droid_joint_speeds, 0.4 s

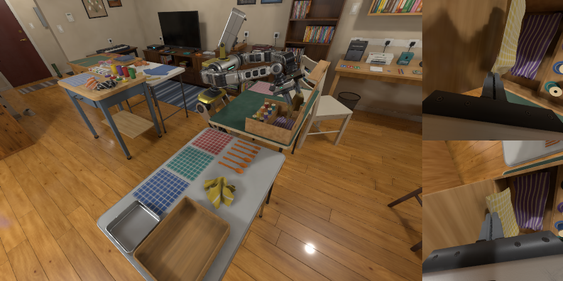R joints 105 34 -92 67 -97 72 -59, 656 -221 231, 53 4 -85, -84 -5 -53, 2. L joints 103 -3 -87 45 79 -73 -39, 646 -49 231, 53 -15 -84, -85 -5 -52, 2. Torso joints 292. Base. Camera 899 -1179 728, -52 57 -63, 78 63 -7

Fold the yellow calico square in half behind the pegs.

[-0.15, -0.02, -0.03, -0.05, -0.09, -0.20, 0.01, 0.98, -0.15, -0.02, -0.05, -0.05, -0.13, 0.17, 0.00, 0.97, 0.000, 0.000, 0.000, 0.000]
